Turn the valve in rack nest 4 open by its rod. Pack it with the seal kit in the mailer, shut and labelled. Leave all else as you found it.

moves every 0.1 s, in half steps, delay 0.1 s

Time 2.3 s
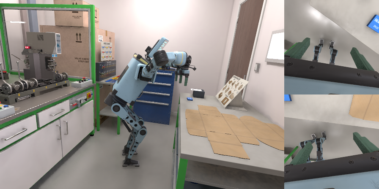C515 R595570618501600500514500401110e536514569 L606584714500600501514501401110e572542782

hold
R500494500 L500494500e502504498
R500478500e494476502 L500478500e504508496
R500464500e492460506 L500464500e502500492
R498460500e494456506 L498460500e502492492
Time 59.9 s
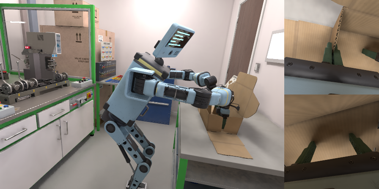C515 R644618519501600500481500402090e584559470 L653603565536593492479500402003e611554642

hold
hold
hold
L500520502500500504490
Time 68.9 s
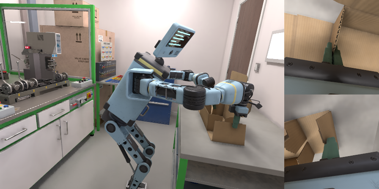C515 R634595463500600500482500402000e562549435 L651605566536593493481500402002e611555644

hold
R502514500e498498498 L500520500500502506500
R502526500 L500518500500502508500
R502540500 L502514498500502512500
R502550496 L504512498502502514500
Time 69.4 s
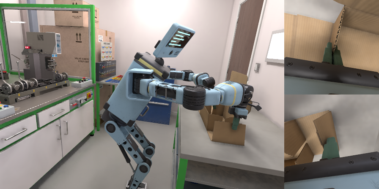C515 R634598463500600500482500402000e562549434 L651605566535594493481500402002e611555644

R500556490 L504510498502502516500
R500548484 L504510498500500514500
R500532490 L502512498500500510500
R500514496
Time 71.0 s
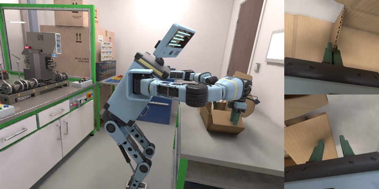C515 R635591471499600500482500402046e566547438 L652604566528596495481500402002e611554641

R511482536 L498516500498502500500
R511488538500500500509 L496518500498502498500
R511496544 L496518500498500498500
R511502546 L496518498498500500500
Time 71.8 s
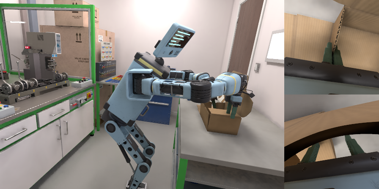C515 R638587488500600500482500402069e573544447 L651605566533594494481500402002e611555643

R506526524
R506526520
R504528516
R504528512
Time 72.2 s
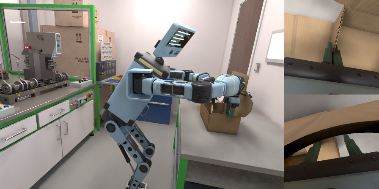C515 R639592493500600500482500402063e575546450 L651605566533594494481500402002e611554643

R504530508 L500514498
R504530506500500500497
R502530502
R500530500500500502495
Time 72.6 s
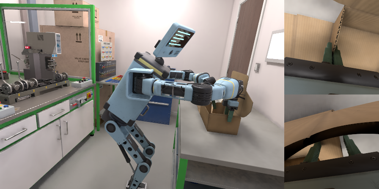C515 R640597495500600500482500402060e576549451 L651605566533594494481500402002e611554643

R502528498
R502528494500500500493
R500524490
R498520488500500500489
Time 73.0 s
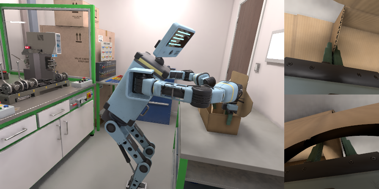C515 R640603494500600500482500402049e576552451 L651605566533594494481500402002e611555643

R500518488
R500516484498500502489
R498518484498500502500
R498518484500500500490
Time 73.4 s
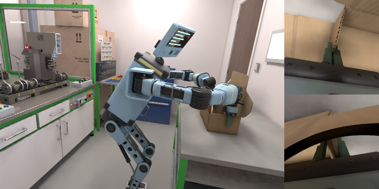C515 R639606493500600500482500402028e575553450 L651605565533594493480500402002e611555643

R498520484500500500490
R500520486498500502487
R500516490
hold
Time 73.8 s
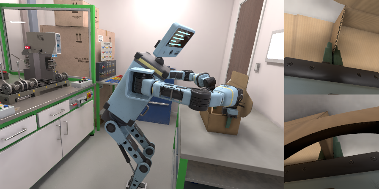C515 R639608491500600501482501402009e574555448 L651605565533594493480500402002e611555643

hold
R502512494500500500497
hold
R502512496
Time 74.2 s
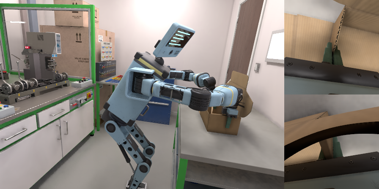C515 R639608490500600500482500402009e574555448 L651605565533594493480500402002e611555643

hold
hold
R502516496
R502520496
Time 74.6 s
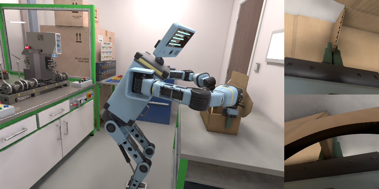C515 R639608490500600500482500402009e574555448 L651605565533594493480500402002e611555643

R502528496
R502534496
R500540496e498510496
R500546496
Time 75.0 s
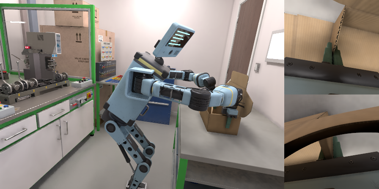C515 R639608490500600500482500402009e574555448 L651605565533594493480500402002e611555643

R500540496
R500538496500500502508
R500538496
hold
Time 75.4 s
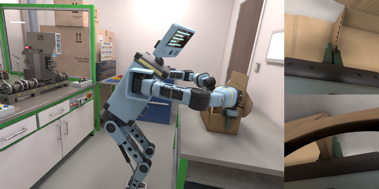C515 R639610490501600500482500402009e574555448 L651605565533594493480500402002e611555643

R500532496500500502500
R500530496500500502510
hold
hold
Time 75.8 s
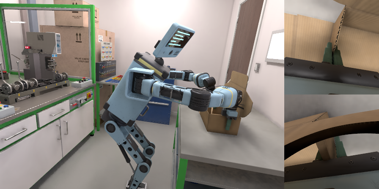C515 R639610490501600500482500402019e574555448 L651605565533594493480500402002e611555643

hold
hold
R500528496500500502492
hold
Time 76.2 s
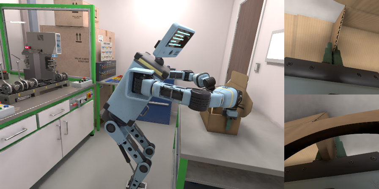C515 R639610490501600500482500402019e574555448 L651605565533594493480500402002e611555643

hold
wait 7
R500528496498500502505 L502510500500500506511
R500526496 L502508500
R500524496 L502504500500498504519
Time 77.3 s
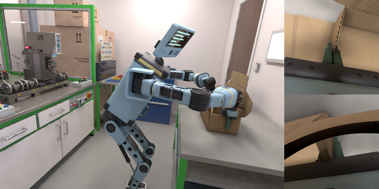C515 R639610490501600500482500402016e574555448 L651605566533594493480500402006e611555643

R500520496 L500496498
L502484498e500484502
L506462496
L508442498
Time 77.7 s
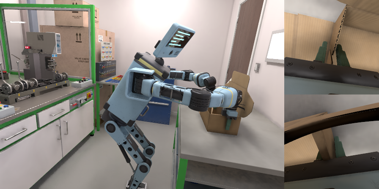C515 R639610490501600500482500402016e574555448 L651604566532595493481500402025e611554643

L508430500500500502500
L508436510500502504497
L511454536502500512500
L515476564504500520492e489482532
